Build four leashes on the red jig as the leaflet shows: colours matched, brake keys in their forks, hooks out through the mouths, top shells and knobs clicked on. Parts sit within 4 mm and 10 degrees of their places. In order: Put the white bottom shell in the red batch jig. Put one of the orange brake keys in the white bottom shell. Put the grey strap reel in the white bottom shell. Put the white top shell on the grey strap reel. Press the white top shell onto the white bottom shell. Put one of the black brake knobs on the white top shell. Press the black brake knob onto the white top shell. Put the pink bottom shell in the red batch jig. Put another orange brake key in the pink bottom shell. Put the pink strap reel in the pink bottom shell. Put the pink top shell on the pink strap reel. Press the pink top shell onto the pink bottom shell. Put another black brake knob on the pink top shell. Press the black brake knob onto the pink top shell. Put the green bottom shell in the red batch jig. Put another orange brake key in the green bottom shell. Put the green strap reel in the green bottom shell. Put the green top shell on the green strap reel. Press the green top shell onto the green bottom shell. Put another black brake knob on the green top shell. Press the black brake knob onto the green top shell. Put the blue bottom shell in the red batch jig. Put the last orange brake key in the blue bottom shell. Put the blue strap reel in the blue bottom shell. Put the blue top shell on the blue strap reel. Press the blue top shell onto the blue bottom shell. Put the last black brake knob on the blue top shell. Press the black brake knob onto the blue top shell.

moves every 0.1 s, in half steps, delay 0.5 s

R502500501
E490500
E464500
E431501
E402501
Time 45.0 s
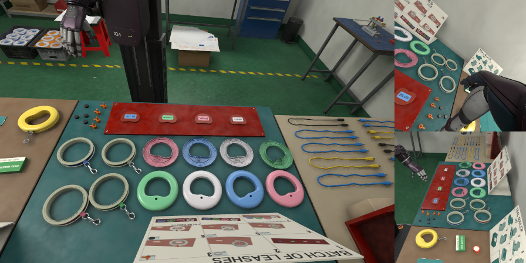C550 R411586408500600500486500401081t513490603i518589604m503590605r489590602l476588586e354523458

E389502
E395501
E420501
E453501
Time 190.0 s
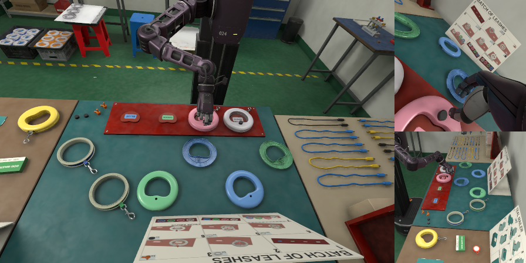C550 R521641385500600500505500400028t513518604i520559605m505559605r492534556l482533550e460590441

R543500492500490500500e526496480
R561500489500488500500t500497500
R579498483500484500500
R593498480498480500500
R603498479498478500500
R605500479498476500500
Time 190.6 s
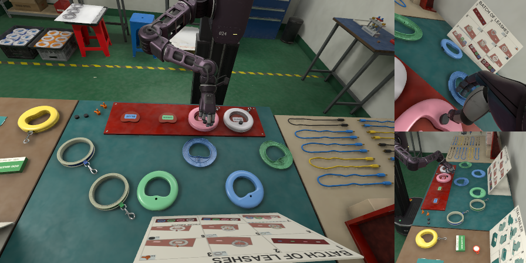C550 R526641384500600500509500400040t512513604i520566605m505566605r492534556l482533550e463590438

R605498479500476500500e586496471
R603498479500478500500e586494477
R605500479498478500500e591496482
R605502479498476500500e593500490
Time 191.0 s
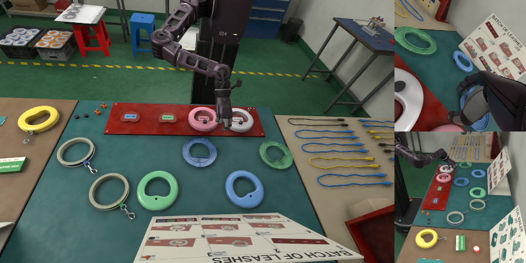C550 R542641380500600500521500402041t512512604i520566605m505566605r492534556l482533550e473590433

R601508479498478498500e598504496
R591518482498480498500
R575530486498484500500
R551540490498488500500
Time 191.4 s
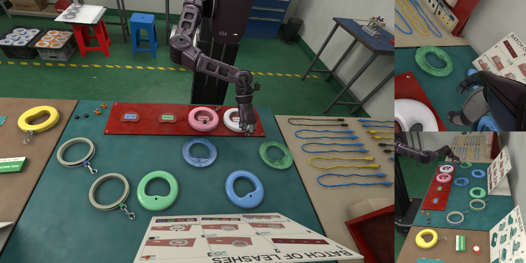C550 R564641375500600501537501407041t512512604i520566605m505566605r492534556l482533550e492590427

R530542495
R512536499
R502522500500498498500
R500508500
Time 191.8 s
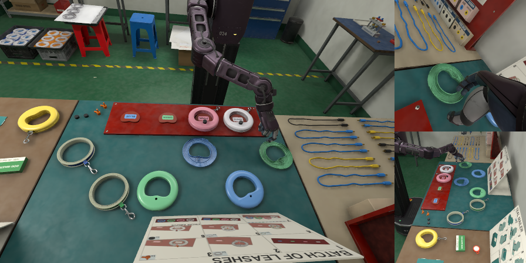C550 R586645370499600500552501415042t512512604i520566605m505566605r492534556l482533550e517592426

R500502502
hold
hold
R498504500498502502500
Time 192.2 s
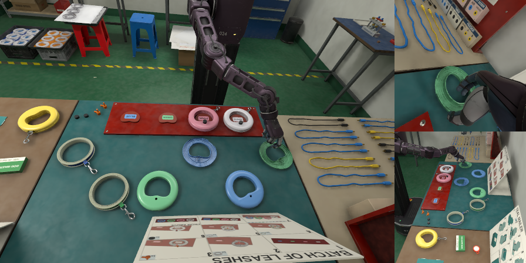C550 R590652370500600500555500416042t512512604i520566605m505566605r492534556l482533550e524595429

R496510500
R498516502
R500520502
R500518502
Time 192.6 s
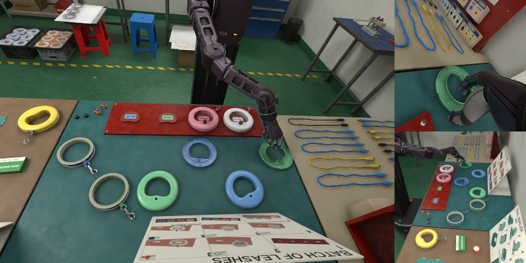C550 R590653370500600500555500417042t512512604i520566605m505566605r492534556l482533550e524596429

R500512502
R502506502
hold
hold
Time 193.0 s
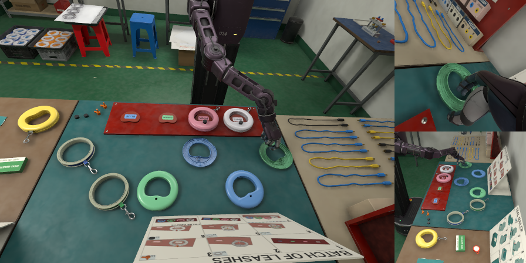C550 R589656369500600500555500416042t512512604i520566605m505566605r492534556l482533550e524597429

hold
Rt500506500i500495500m500495500
hold
Ri500495500
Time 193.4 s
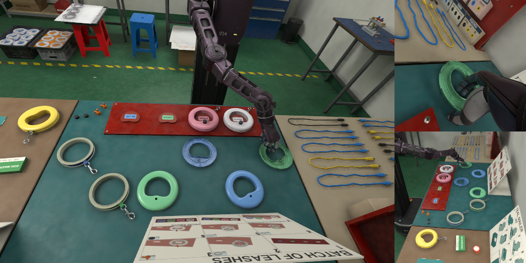C550 R589658369499600500555500416042t512512604i520566605m505566605r492534556l482533550e526598430

Rt500504500i500494500m500495500
Rt500503500i500494500m500495500
Rt500503500i500494500m500495500
Rt500503500i500494500m500495500
Rt500499500i500498500m500497500
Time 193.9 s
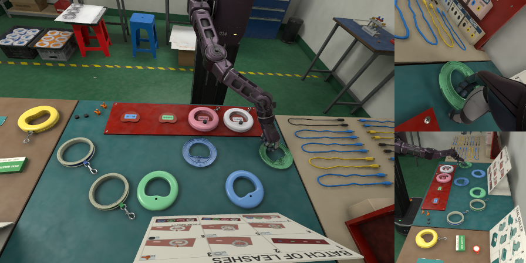C550 R589658369499600500555500416032t513517604i520562605m505562605r492534556l482533550e526598430

Rt500504499i500498499m500499499
Rt501510498i499497499m500498499r500500498l500501498
Rt501513497i499496498m500497498l501500498
Ri499495499m500495499r500500497
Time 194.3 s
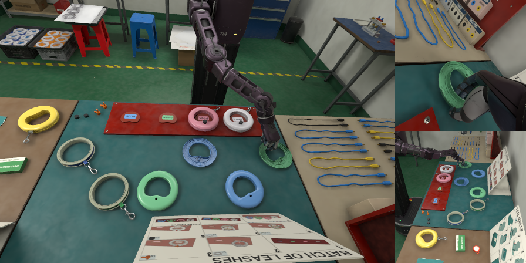C550 R589658369499600500555500416025t513519604i520556606m505558605r492534556l482533550e526598430

R500490502t501510498i499494498m500495498l501501498
R500476502r500500498l501500498
R494456504r500500498
R485440509500502500500r500500498l500500498e458464479
R463436515500504500500e430464480
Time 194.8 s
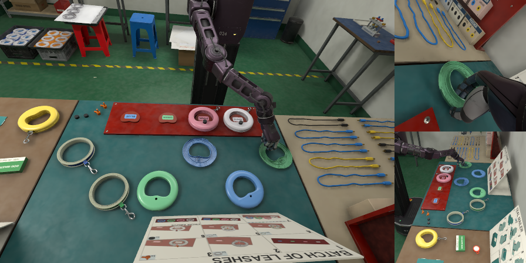C550 R589658369499600500555500416023t513521604i520556605m505557605r492534554l482533548e526598430

R436446526500506500500i500495499r500500498l500500498e404474484
R415464533500510500500e391488493
R403482536502512500500r500500498l500501499e388492504
R401492539502512500500e393494511
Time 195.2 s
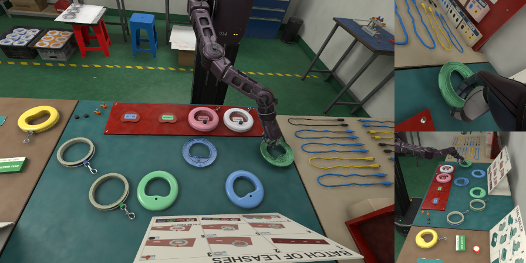C550 R589652370499600499555500416023t513520604i519555605m505557605r492534551l483533546e523596429

R401498539500510500500
R399500541500510500500r499501499l500501499
R399500541502512500500
R399500539502512500500
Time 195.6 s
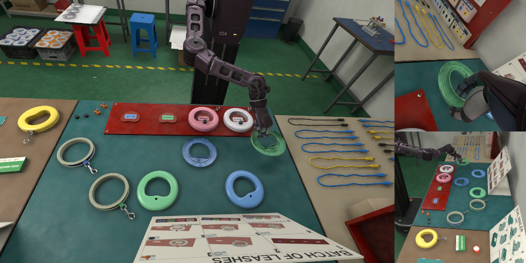C550 R571642376500600499548499413023t513520604i520555605m505557605r492534549l483533544e499590426

R401500539500510500500
R401500539500512502500r500501499e414486550
R401502541500512502500
R403500538500510500500
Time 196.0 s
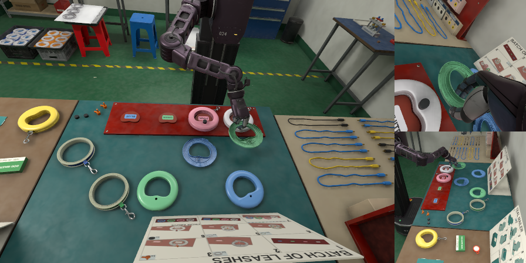C550 R550641384500600498541498409023t513520604i520555605m505557605r492535548l482535543e477591431

R403500538502510500500
R401500539500512500500
R403500538500512500500
R403500538500512500500
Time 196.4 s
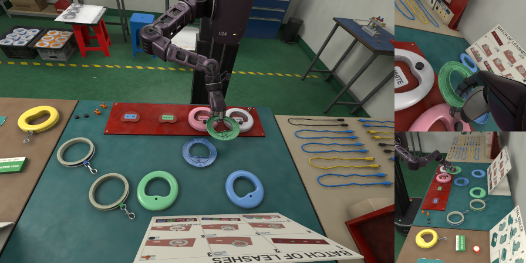C550 R528641392500600498533498406023t513520604i520555605m505557605r491535547l482535543e458589442

R401500539500512502500
R405504536500510502500
R411510534500510500500
R426518528500510500500
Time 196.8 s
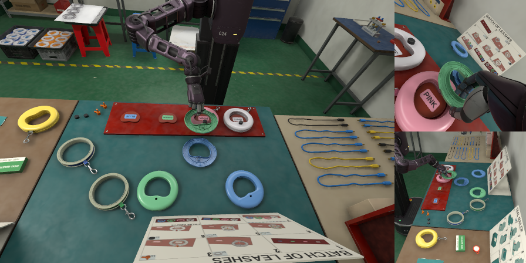C550 R509642399500600498526497404023t513520604i520555605m505557605r491536547l482535543e446587454

R444528523
R467534513500504500500
R486530505
R500520502
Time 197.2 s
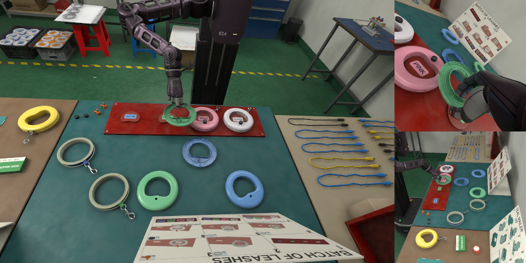C550 R488642406500600497518497402023t513520604i520555605m505557605r491536547l482535543e435583471

R504510500
hold
hold
hold
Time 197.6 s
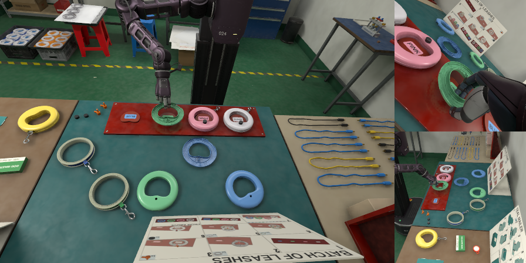C550 R478648410500600497514497401023t513520604i520555605m505557605r491536547l482535543e432580481

R502504502502500500500
R502508500504500500500
R502510500
R500508500
R502508502
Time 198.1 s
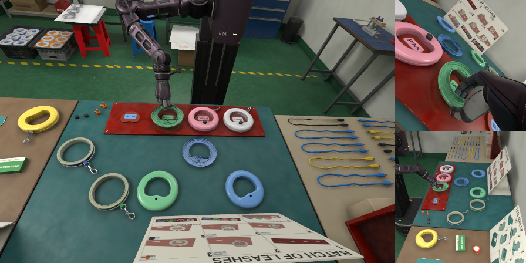C550 R478650410500600497514497401023t513520604i520555605m505557605r491536547l482535543e432581481

R502510502
R502508500
R502504500
hold
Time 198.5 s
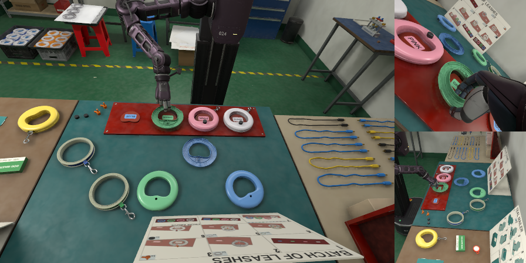C550 R478652410500600499514499401023t513520604i520555605m505557605r491536547l482535543e432582480

R502500500
hold
hold
Rt501508498i500496499m500497499
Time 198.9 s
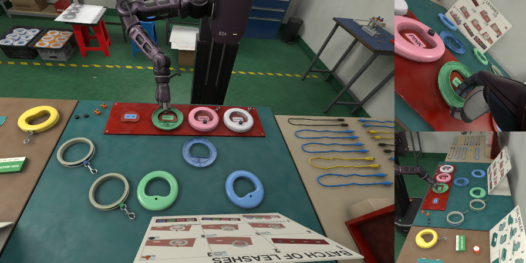C550 R478654410500600499514499401023t513520604i520555605m505557605r491536547l482535543e432582480

Rt500503500i500499500m500499500
Rt500499500i500501500m500501500
Rt500497500i500503500m500503500
Rt500496500i500504500m500504500
hold
Rt500499500i500504500r500500501l500499501
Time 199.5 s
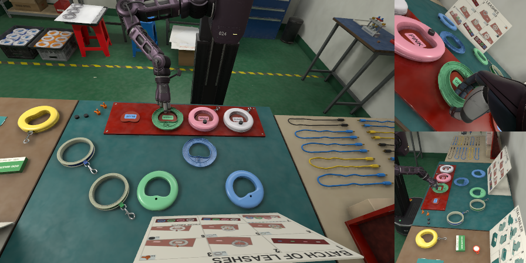C550 R478654410500600499514499401023t513520604i520555605m505557605r491536547l482535543e432583479

Rm500501500r500499503l500499503
Rr500497504l501498504
Rr500499505l500499505
R502496502l500500503
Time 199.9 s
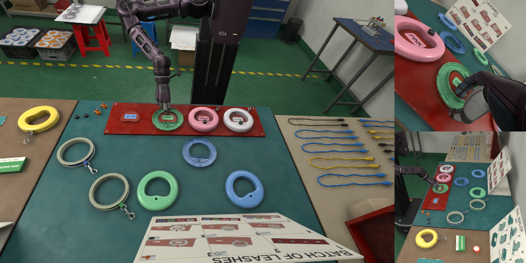C550 R478654410500600499514499401031t512517604i520559606m505561605r491536547l482535543e432583479

R500482502r500500502l500500502
R496466500r500500502l500500501
R474456500l500500501
R448456500r500500502l500500501
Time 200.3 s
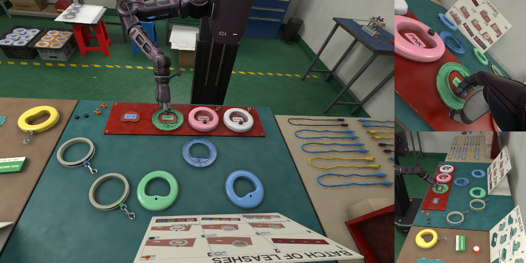C550 R478654410500600499514499401032t512517604i520562605m505562605r492534550l482533546e432583479

R422466503500498500500
R402478502
R392488503500498500500l501500501
R392496503500496502500
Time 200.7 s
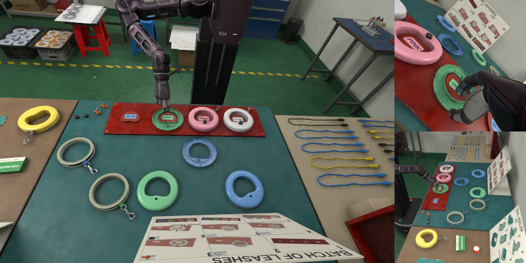C550 R475648410500600499514499401033t512517604i520562605m505562605r492534554l482533549e431580482

R392500501
R392500501
R392500503500498500500
R394500503500496500500
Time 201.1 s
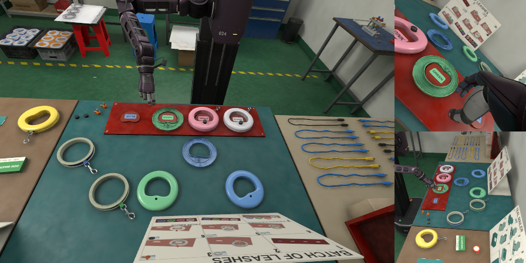C550 R455643411501600499515499401033t512517604i520562605m505562605r492534555l482533550e429574492

R396502503500496502500
R406506502
R422514501500498502500
R440522501
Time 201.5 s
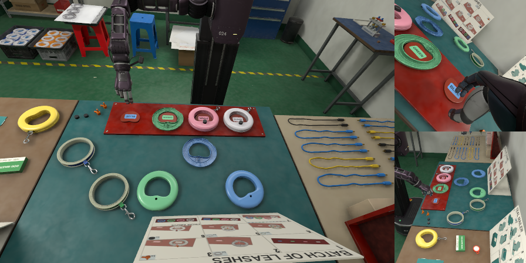C550 R432643411500600499517499401033t512517604i520562605m505562605r492534555l482533550e429573495

R464524501500498502500
R484524501
R496514500
hold
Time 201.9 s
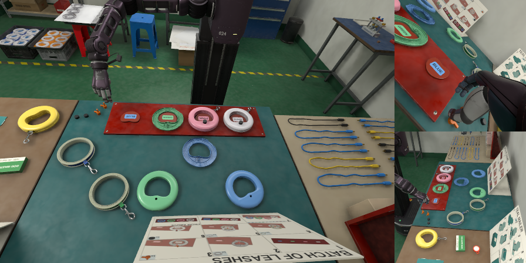C550 R411645412500600500519500402033t512517604i520562605m505562605r492534555l482533550e429576490

hold
hold
hold
hold
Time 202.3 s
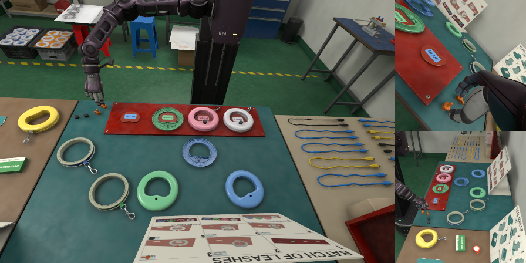C550 R405649412500600500520500402033t512517604i520562605m505562605r492534555l482533550e430578486

R504498500
R506498499
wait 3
R500504502502500500500
R500510504
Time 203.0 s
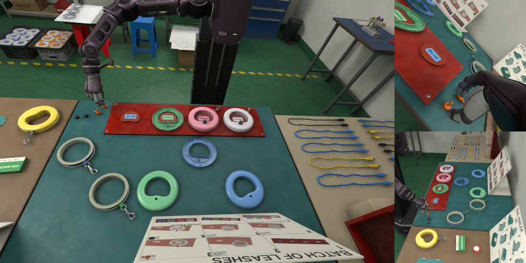C550 R406650412500600500520500402033t512517604i520562605m505562605r492534555l482533550e430579486

R502516504
R502520502
R502524502
R502524502
R504518500
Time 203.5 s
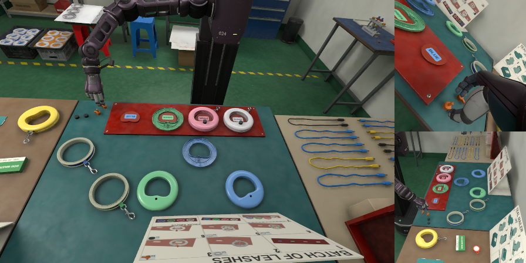C550 R405651412500600501520501402033t512517604i520562605m505562605r492534555l482533550e431579485

R502512500
hold
hold
hold
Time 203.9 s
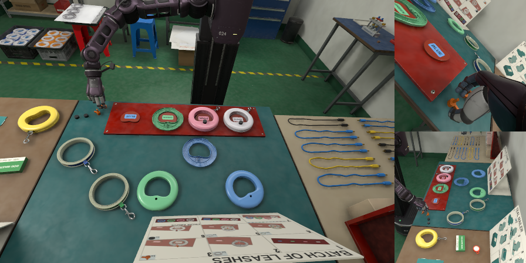C550 R405655412500600501520501402033t512517604i520562605m505562605r492534555l482533550e431581484

Rt500512500i500488500m500488500
Ri500487500
Rt500511500i500491500m500489500
Rt501504499i499497499m500498499r500500499l500500499
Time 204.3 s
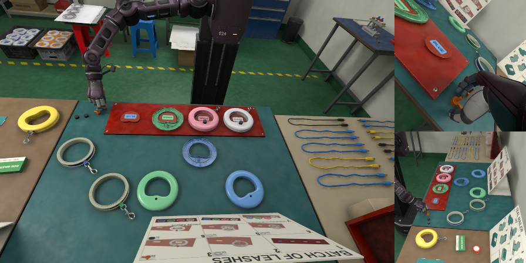C550 R405658412500600501520501402033t512517604i520562605m505562605r492534555l482533550e431582483

Rt501505499i499497499m500498499r500500498l500500498
Rt501506499i499495499m500497499
R504490500t500505499r500500497l500500498
R504474500l500500498
R510454499t500506498r500500498
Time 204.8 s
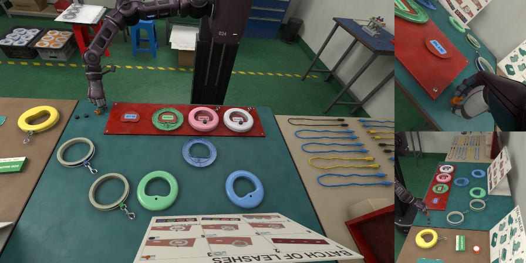C550 R405658412500600501520501402012t512527604i521551606m505551605r492534555l482533550e431582483

R526440494500498500500r500501498l500500498
R551438484500496498500
R578452475500494498500
R598470470500494500500
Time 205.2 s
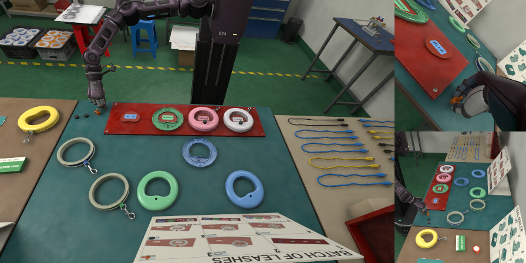C550 R406656412500600501520501402009t513528605i520550606m506550605r492534553l482533548e431581484

R606484467500494500500
R607492465500492500500
R607498465500492500500
R608500467500492498500
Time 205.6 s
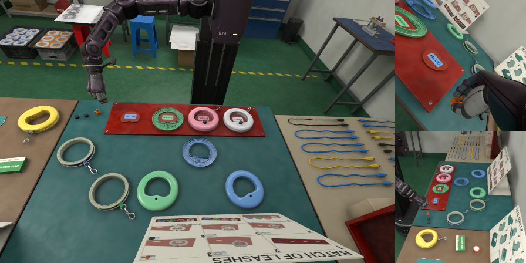C550 R413645410500600501522500402009t512528604i520550606m506550605r492534551l482533546e430576489

R610500467500492498500
R608500467500494500500
R608500467500494500500e514512453
R604502467500494498500
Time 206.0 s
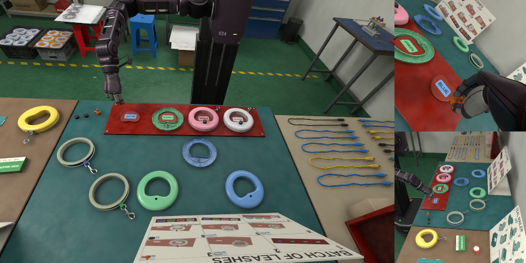C550 R432642404500600501526501403009t512528604i520550606m506550605r492535550l482533546e430576488

R602506469500492498500
R588514474500494500500
R567524480498496500500
R543530488
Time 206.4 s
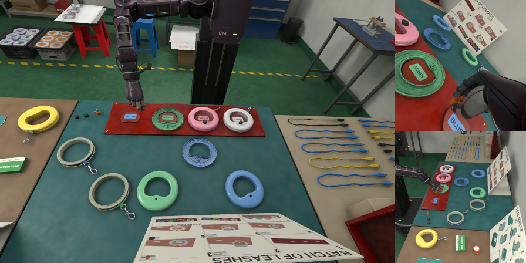C550 R455642397500600501531501405009t512528604i520550606m506550605r492535550l482533546e432579480

R520530496500498500500
R506520499
hold
hold
